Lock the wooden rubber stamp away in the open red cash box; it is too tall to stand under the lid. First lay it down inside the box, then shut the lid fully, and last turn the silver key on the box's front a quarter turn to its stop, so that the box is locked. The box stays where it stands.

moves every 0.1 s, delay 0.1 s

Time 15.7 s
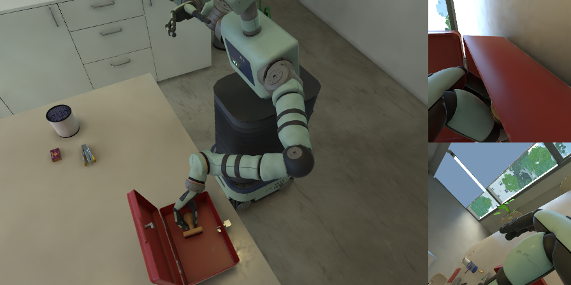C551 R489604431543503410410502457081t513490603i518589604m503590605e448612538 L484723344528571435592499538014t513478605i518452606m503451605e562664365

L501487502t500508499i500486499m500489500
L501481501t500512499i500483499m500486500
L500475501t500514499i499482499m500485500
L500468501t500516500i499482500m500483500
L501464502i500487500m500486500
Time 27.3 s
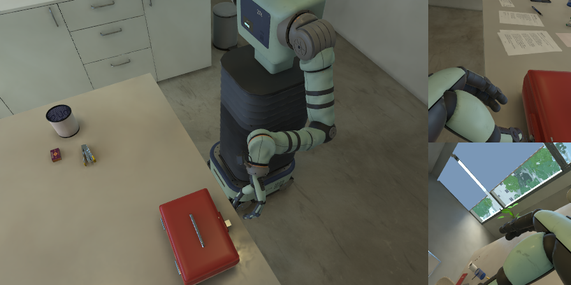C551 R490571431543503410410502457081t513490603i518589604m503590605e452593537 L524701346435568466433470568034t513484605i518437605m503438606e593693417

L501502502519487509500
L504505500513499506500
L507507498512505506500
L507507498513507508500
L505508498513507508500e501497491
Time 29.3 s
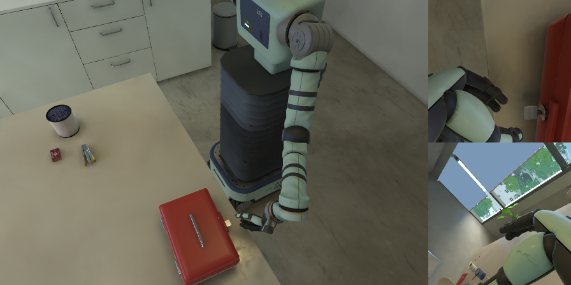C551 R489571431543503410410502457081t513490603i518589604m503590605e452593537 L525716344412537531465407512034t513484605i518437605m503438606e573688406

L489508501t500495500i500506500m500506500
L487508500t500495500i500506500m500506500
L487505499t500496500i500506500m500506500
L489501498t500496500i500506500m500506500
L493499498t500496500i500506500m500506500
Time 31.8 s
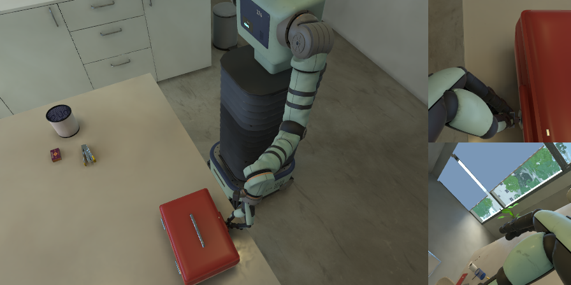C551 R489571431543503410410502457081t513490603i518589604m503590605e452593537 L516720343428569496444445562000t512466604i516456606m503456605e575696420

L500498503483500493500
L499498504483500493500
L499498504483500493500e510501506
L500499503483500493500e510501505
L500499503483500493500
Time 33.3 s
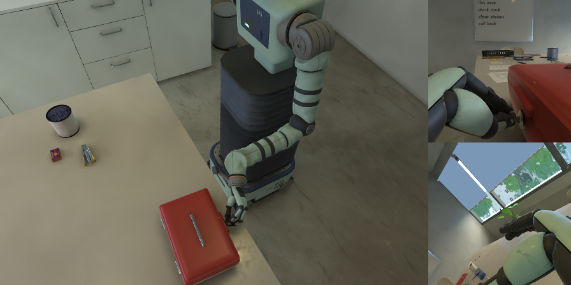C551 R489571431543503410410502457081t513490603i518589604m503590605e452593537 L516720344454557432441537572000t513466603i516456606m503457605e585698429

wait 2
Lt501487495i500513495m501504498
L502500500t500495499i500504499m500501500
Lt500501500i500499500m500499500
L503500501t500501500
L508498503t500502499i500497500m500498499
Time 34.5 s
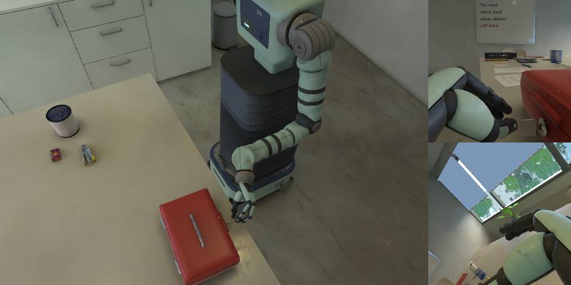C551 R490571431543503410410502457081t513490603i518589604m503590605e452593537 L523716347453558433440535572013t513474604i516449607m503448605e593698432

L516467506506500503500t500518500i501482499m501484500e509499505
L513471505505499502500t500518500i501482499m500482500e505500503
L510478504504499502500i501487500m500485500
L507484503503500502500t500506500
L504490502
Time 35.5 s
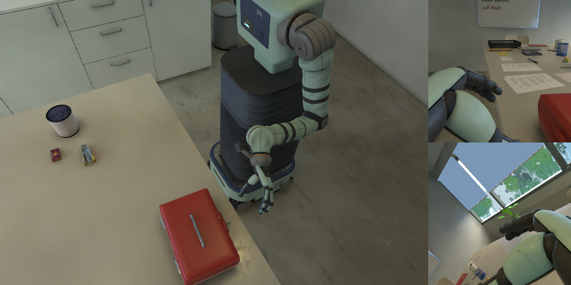C551 R489571431543503410410502457081t513490603i518589604m503590605e452593537 L532699351450563441439522576071t513502604i518419605m503420605e599697435

hold
hold
hold
hold
hold
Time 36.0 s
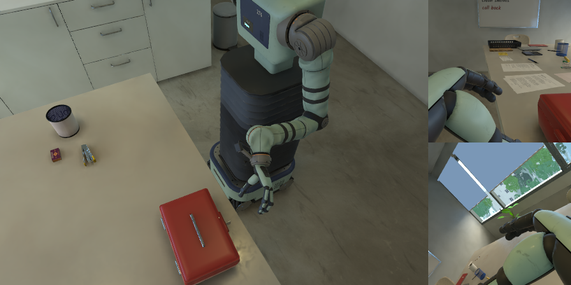C551 R489571431543503410410502457081t513490603i518589604m503590605e452593537 L532699351450563441438522576071t513502604i518419605m503420605e599697435

done
